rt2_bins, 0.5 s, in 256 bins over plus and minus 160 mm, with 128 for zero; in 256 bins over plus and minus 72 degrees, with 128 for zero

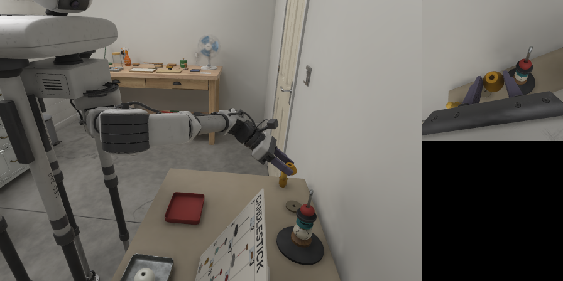R 840 -12 206, 81 -16 -57, -18 -98 1, 45. Base. Camera 692 -688 617, -12 89 -44, 99 14 0

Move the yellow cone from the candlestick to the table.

0 107 184 55 128 128 134 175 128 128 128
